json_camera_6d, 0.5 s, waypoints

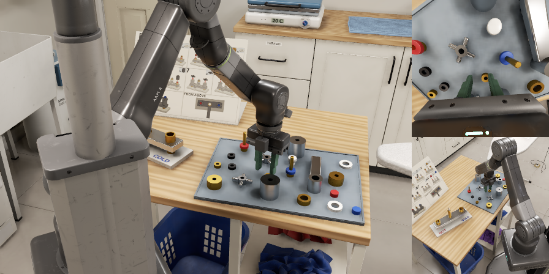R 171 88 1230, 0 87 50, 80 30 -52, 36. Base. Camera 737, 0 -86 -51
{"arm": {"position": [0.171, 0.088, 1.230], "rotation": [0.595, -0.404, 0.695, 0.804, 0.296, -0.516], "gripper": 0.036}, "base": [0.000, 0.000, 0.000]}

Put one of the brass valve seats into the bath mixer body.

{"arm": {"position": [0.171, 0.078, 1.224], "rotation": [0.587, -0.417, 0.694, 0.809, 0.298, -0.506], "gripper": 0.036}, "base": [0.000, 0.001, 0.000]}
